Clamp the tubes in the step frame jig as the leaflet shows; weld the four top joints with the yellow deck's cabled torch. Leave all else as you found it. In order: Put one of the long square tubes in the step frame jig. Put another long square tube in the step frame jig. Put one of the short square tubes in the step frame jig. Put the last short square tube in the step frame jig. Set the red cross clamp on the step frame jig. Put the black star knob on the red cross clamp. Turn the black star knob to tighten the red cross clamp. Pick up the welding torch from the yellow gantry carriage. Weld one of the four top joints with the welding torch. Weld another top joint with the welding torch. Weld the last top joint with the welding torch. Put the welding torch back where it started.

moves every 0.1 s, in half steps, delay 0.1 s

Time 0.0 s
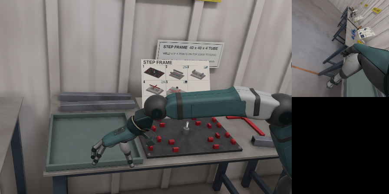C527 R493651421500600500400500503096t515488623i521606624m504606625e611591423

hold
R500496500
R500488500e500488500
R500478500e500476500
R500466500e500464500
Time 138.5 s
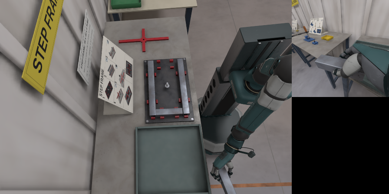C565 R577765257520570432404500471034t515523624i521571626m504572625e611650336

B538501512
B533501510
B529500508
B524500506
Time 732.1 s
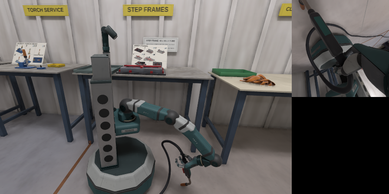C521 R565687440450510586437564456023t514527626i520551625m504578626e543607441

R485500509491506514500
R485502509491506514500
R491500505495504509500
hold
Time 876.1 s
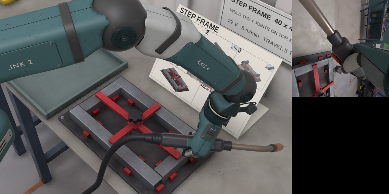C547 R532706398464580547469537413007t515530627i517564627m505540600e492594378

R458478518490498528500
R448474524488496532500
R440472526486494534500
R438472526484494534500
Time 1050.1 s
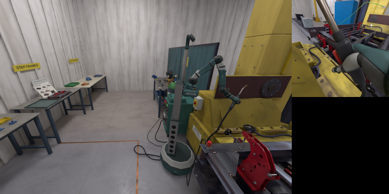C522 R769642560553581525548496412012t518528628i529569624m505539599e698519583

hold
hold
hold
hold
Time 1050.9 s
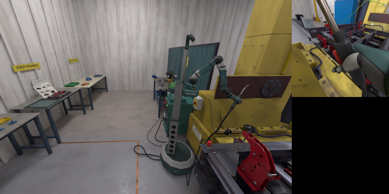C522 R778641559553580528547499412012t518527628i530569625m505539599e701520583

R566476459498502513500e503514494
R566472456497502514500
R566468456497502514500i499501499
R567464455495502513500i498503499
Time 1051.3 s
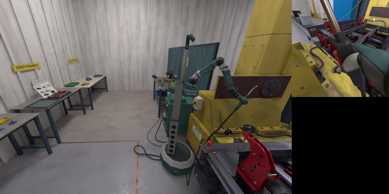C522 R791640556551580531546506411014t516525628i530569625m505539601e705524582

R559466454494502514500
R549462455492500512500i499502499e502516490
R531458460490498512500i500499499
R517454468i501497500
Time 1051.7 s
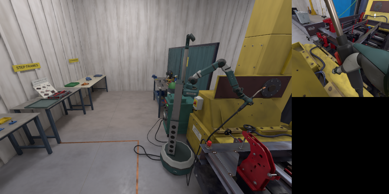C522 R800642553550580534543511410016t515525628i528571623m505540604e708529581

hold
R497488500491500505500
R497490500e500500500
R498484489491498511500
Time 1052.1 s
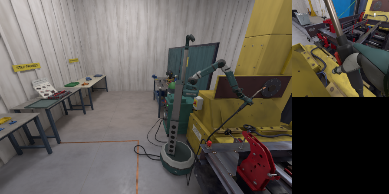C522 R800643556552579534543510410015t516525628i529569624m505540604e708530582

hold
hold
R501476483
R501478486
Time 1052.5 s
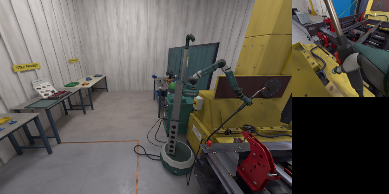C522 R799643555551579534544510411015t516525628i529569624m505540604e709530582

R501480486
R501482486
R499484487
R498484489
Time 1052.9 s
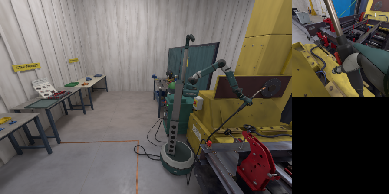C522 R799643555551579534544510411015t516525628i529569624m505540604e709530582

R498486489
R498488489
hold
R499488490
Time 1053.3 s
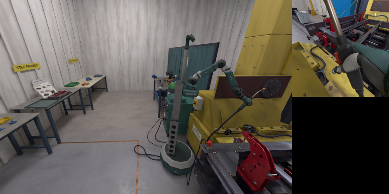C522 R799644555550580534544510411015t516525628i529569624m505540603e709530581

hold
hold
hold
hold
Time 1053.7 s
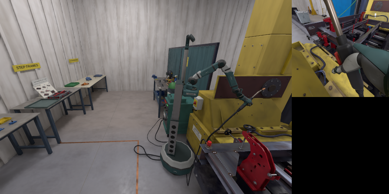C522 R799644555550580534544510411015t516525628i529569624m505540603e709530581

hold
hold
R499484493
hold
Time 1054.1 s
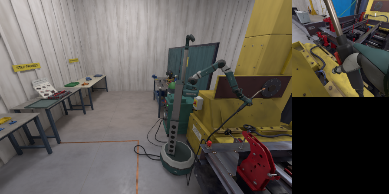C522 R799644555550580534544510411015t516525628i529569624m505540603e709530581

Re490506501
Re489510502
Re484512504
R499484490e484512504
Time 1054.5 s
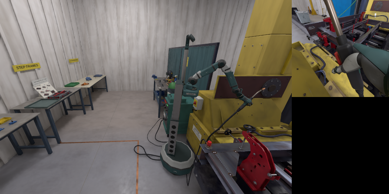C522 R799644555550580534544510411015t516525628i529569624m505540603e709530581

Re484512504
Re484512504
Re484512504
Re484512504
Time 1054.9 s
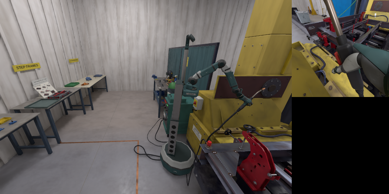C522 R799644555550580534544510411015t516525628i529569624m505540603e709530581

Re484512504
Re484512504
Re484512504
Re484512504
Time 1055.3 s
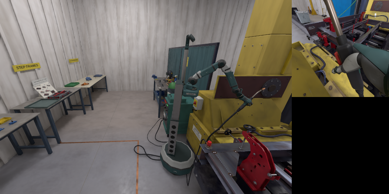C522 R799644555550580534544510411015t516525628i529569624m505540603e709530581

Re484512504
Re484512504
Re484512504
Re484512504
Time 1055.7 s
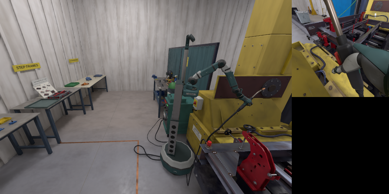C522 R799644555550580534544510411015t516525628i529569624m505540603e709530581

Re484512504
Re484512504
Re484512504
R496490498491500505500
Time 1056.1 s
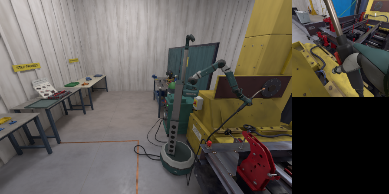C522 R799644555550580534544510411015t516525628i529569624m505540603e709530581

hold
R497488497
hold
hold
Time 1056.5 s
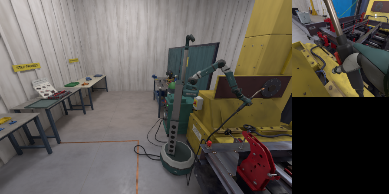C522 R798644556550580534545509411015t517525628i529569624m505540603e709530582

R508504488
R516522485494500508500
R521536484e530540486
R522540483494500508500
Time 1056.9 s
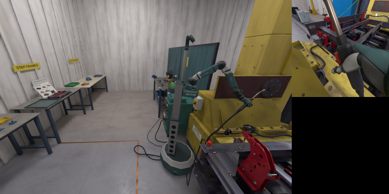C522 R802651554548581534545510411015t517525628i529569624m505540603e712536581

R521546484494502508500
R519550485e529550487
R520544487495502507500e530544483
R521544484
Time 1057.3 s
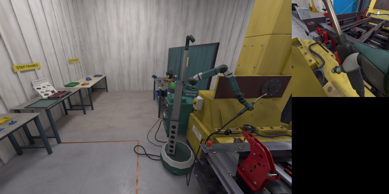C522 R807660552546582534545511412014t518526628i529569624m505540602e718545578

R518550484495502507500
R519546485e520552490
R519542488496500504500e526548490
R519544488496500504500
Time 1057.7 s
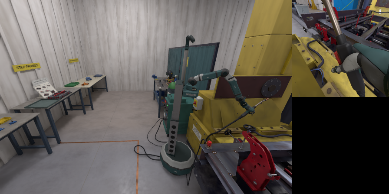C522 R811671550544583535546513412013t519526628i529569624m505540602e722556576

R518546487
R518536487496502504500
R509518492
hold
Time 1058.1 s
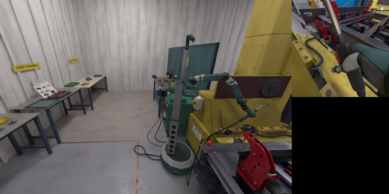C522 R815680548542584535545514412013t520526628i529569624m505540602e725566575

hold
hold
hold
hold
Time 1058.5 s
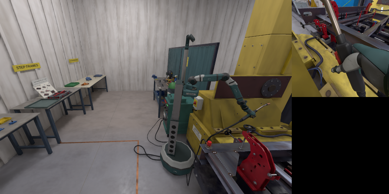C522 R814680548542583535545514412013t520526628i529569624m505540602e725566575

hold
hold
hold
hold
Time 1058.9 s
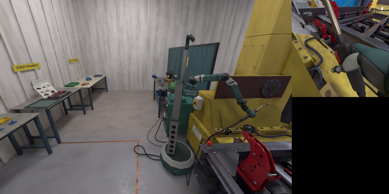C522 R814680548542583535545514412013t520526628i529569624m505540602e725566575

hold
hold
hold
hold
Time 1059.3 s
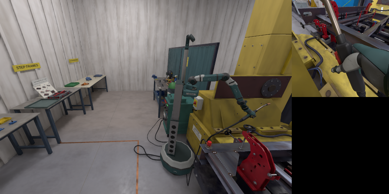C522 R814680548542583535545514412013t520526628i529569624m505540602e725566575

hold
hold
R503490500e499496501
Re499500501
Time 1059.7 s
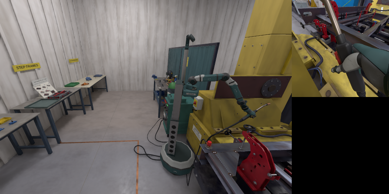C522 R814680548542583535545514412013t520526628i529569624m505540602e725566575

hold
hold
R500490500e494502503
Re494502503
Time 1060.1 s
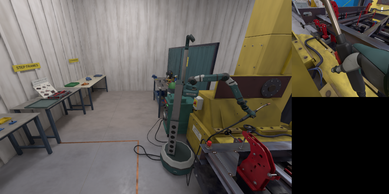C522 R815680548543583535545514412013t520526628i529569624m505540602e725566575

Re494502503
Re494502503
Re494502503
Re494502503
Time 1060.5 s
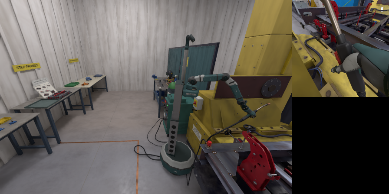C522 R815680548543583535545514412013t520526628i529569624m505540602e725566575

Re494502503
Re494502503
Re494502503
Re494502503
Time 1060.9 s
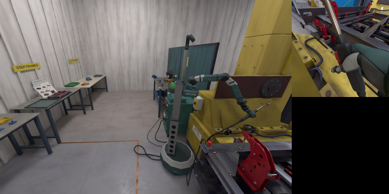C522 R815680548543583535545514412013t520526628i529569624m505540602e725566575

Re494502503
Re494502503
Re494502503
Re494502503
